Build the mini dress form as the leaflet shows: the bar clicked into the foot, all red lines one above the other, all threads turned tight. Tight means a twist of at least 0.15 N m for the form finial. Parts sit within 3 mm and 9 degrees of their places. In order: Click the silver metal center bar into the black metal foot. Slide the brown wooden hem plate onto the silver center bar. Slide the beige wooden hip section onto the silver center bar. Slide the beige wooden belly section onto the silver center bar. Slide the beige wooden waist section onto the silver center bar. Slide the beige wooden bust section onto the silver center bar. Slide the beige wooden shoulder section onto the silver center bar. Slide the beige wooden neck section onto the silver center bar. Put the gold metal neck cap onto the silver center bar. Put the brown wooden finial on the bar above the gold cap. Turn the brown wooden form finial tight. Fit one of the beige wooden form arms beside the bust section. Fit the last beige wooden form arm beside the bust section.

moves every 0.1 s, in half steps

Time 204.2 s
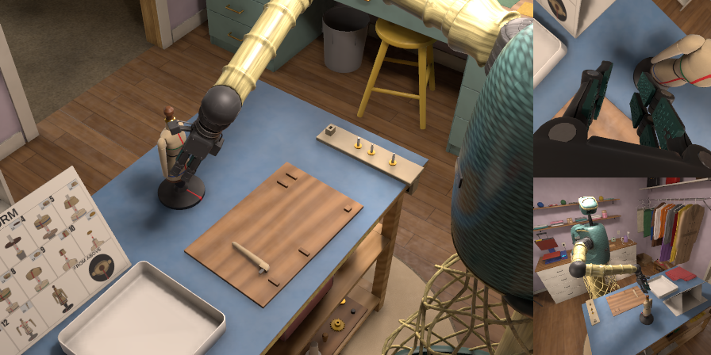C546 R445793533457590507517501599036e530701621

R522526479502460480500e520490518
R522526479502458480500
R523526481505458481500
R523524481506460480500
R522524479506462480500
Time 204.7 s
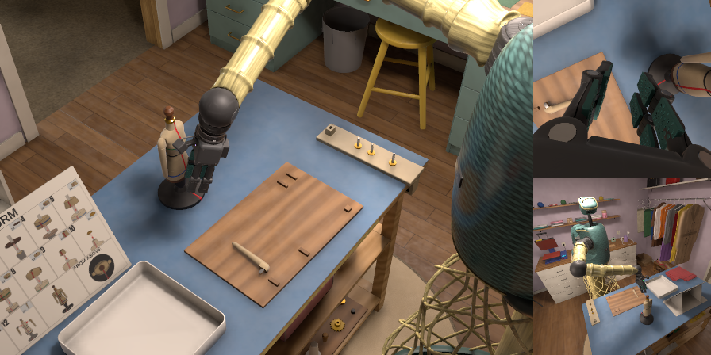C546 R453799528473596497479498598036e529700619

R522526479507460481500
R523528481507460481500
R523526481508460483500
R523524481510460482500e493492493
R523526481511460484500
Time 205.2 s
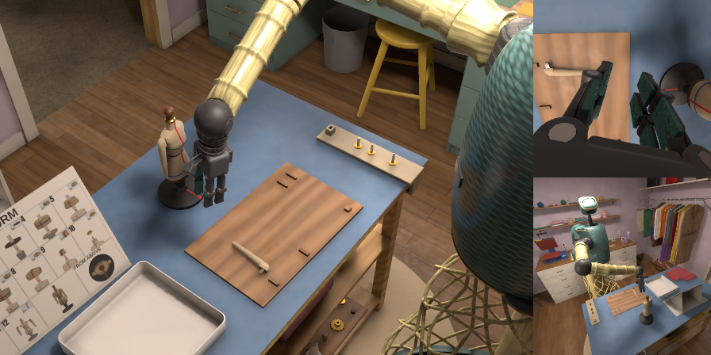C546 R460805523491600497444497583036e523700614

R523526481512460485500
R523526481514460484500
R522524482515460486500
R522524479516460488500
R523524481517460489500
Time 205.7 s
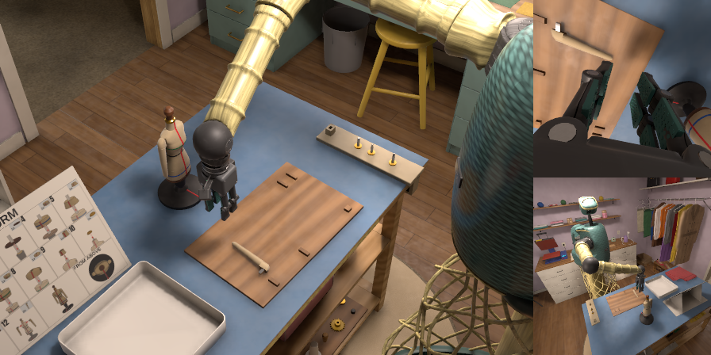C546 R467811518502600509417497555036e515700604

R523526481517460489500
R522526482518460491500e479486470
R521526480519460493500
R522524479518460496500
R523524481518460496500
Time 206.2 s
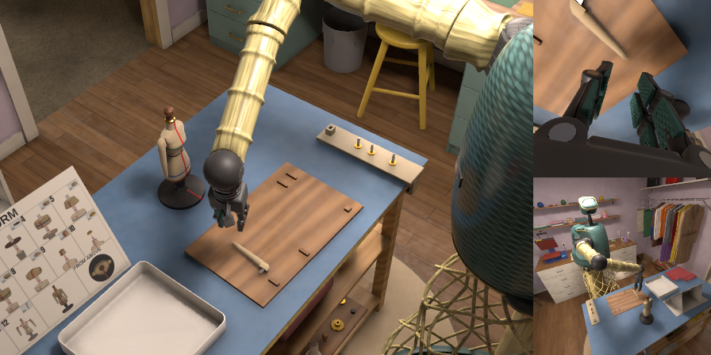C546 R474817513502596527402497519036e507700592

R523524481520460497500
R521524480521460499500
R522524479519460500500
R521526480520462502500e478488453
R522526479520460502500
